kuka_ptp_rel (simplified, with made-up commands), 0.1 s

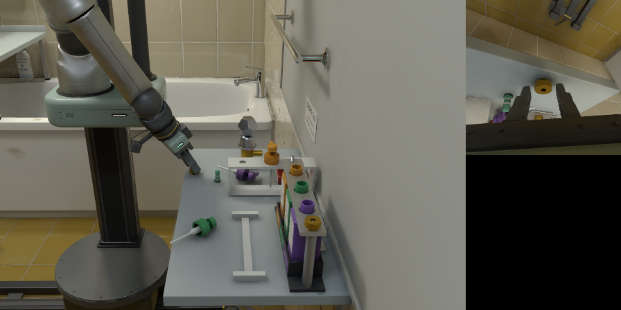R joints -4 53 38 132 0 2 -89, 264 324 28, -24 44 -87, -88 -48 0, 38. Torso joints 520. Camera 1324 417 572, -90 1 -44, 1 100 0

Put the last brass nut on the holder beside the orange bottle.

PTP_REL {A1 -0.49, A2 0.49, A3 -0.28, A4 -0.20, A5 -0.05, A6 -0.43, A7 0.06}
